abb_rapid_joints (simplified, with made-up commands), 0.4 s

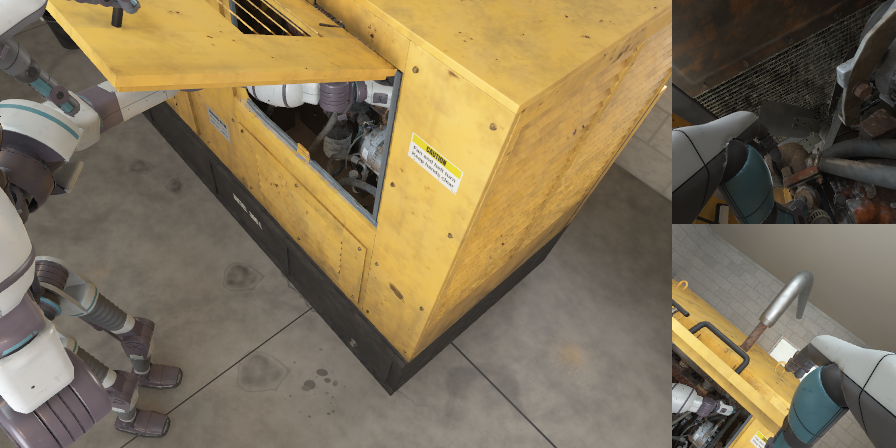R joints 127 28 -23 93 91 -95 20, 440 -72 1863, 40 46 -79, 40 69 60, 119, tips 21 -14 152, 30 130 154, 6 130 155. L joints 83 62 -65 81 0 -35 -3, 926 637 1275, 58 81 -11, -81 58 -9, 44, tips 32 -12 145, 22 -99 145, 8 -54 93. Torso joints 542. Camera 770 -579 2274, -2 57 -82, 100 9 4
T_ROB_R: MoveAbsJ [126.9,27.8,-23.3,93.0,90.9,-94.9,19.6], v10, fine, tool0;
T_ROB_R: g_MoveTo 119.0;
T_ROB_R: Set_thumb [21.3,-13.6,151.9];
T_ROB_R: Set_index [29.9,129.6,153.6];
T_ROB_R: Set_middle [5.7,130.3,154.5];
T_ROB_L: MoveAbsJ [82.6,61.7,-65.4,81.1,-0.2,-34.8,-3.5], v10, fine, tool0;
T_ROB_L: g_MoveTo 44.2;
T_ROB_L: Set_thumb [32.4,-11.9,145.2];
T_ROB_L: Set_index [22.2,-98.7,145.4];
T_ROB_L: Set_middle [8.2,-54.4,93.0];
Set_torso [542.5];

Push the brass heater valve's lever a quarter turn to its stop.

T_ROB_R: MoveAbsJ [126.4,28.1,-23.0,93.1,91.1,-94.9,19.4], v10, fine, tool0;
T_ROB_R: Set_thumb [21.2,-13.5,151.9];
T_ROB_L: MoveAbsJ [80.4,63.0,-65.4,82.3,-1.7,-32.9,-3.7], v50, fine, tool0;
T_ROB_L: g_MoveTo 24.6;
T_ROB_L: Set_thumb [8.2,-31.6,136.3];
T_ROB_L: Set_index [22.3,-98.8,145.5];
T_ROB_L: Set_middle [8.1,-54.4,93.1];
Set_torso [543.4];
